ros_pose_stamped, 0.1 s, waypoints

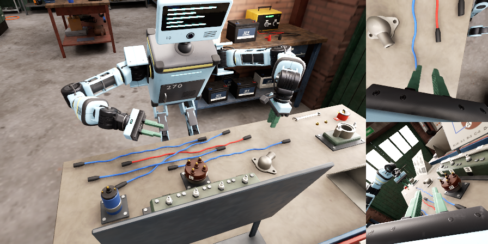R 579 -237 168, 50 86 -11, 74 -49 -46, 26. L 598 258 110, -4 -4 -100, -98 22 3, 26. Camera 1239 -351 717, -76 24 -61, 30 96 0
right_pose: {position: {x: 0.5791, y: -0.2372, z: 0.1685}, orientation: {x: -0.714, y: -0.209, z: -0.483, w: 0.462}}
right_gripper: {position: 0.0257}
left_pose: {position: {x: 0.5976, y: 0.2584, z: 0.1101}, orientation: {x: 0.625, y: -0.780, z: 0.003, w: 0.030}}
left_gripper: {position: 0.0257}

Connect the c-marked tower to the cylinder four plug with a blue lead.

right_pose: {position: {x: 0.5781, y: -0.2016, z: 0.1332}, orientation: {x: -0.760, y: -0.346, z: -0.408, w: 0.369}}
left_pose: {position: {x: 0.6003, y: 0.2712, z: 0.1050}, orientation: {x: 0.642, y: -0.766, z: -0.031, w: -0.004}}
